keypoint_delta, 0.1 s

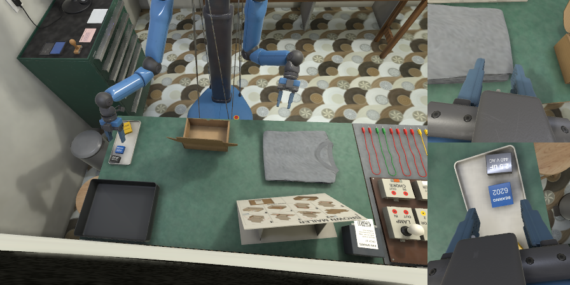R -564 1002 530, -6 90 -43, -99 0 16, 61. L 286 905 638, -24 52 -82, -96 0 28, 40. Base. Camera 1088, -5 90 44, 100 6 0

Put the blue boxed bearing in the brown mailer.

R499514495500499498500499498 L500500501 B500500500
